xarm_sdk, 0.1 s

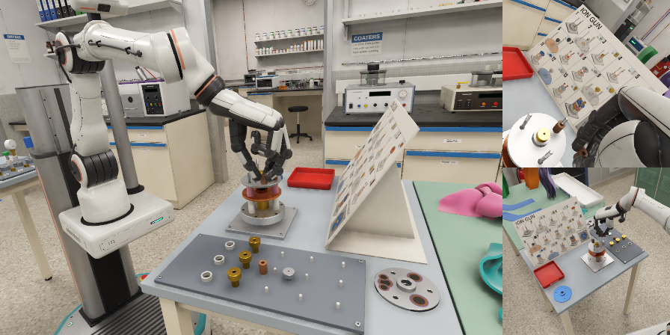R 667 128 153, 4 4 -100, 68 73 6, 4, tips 21 54 176, 34 78 178, 9 79 177, -14 60 79, -31 59 72. Base. Camera 1050 -327 373, -64 70 -33, 75 65 -7
arm.set_servo_cartesian([666.9, 127.9, 153.3, 176.7, 0.4, 137.3])
arm.set_gripper_position(22)
arm.move_thumb(21.1, 53.9, 175.9)
arm.move_index(34.3, 78.4, 178.3)
arm.move_middle(8.5, 79.2, 177.1)
arm.move_ring(-14.2, 60.2, 79.4)
arm.move_little(-31.3, 59.3, 71.9)
base.move(0.0, 0.0, 0.0)

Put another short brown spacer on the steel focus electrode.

arm.set_servo_cartesian([636.8, 154.4, 179.3, 177.1, -0.1, 137.2])
arm.set_gripper_position(0)
arm.move_thumb(22.2, 65.2, 172.9)
arm.move_index(32.7, 72.3, 176.2)
arm.move_middle(8.3, 74.5, 174.8)
arm.move_ring(-14.4, 60.5, 79.2)
arm.move_little(-30.7, 59.2, 71.8)
base.move(0.1, -0.1, 0.0)
